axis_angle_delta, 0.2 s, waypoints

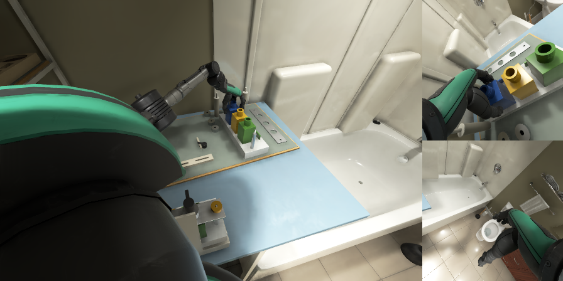R 423 -420 512, 0 0 -100, 100 0 0, 96, tips 15 -12 123, 21 106 124, 4 106 125, -13 107 122, -28 104 102. L 579 522 112, 1 0 -100, -93 37 -1, 59, tips 15 -10 124, 24 -83 126, 6 -83 126, -10 -42 57, -22 -41 52. Base. Head 50 42. Camera 68 64 557, 46 57 -69, 76 -65 -2

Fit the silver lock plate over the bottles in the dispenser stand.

right position: 0.0 0.0 0.0
left position: 0.0 0.0 0.0; gripper: 6.0; thumb: 0.0 0.0 0.0; index: 0.0 0.0 0.0; middle: 0.0 -0.1 0.0; ring: 0.0 0.1 0.4; little: 0.1 0.1 0.4
base: 0.0 0.0 0.0
head: -0.1 -0.1
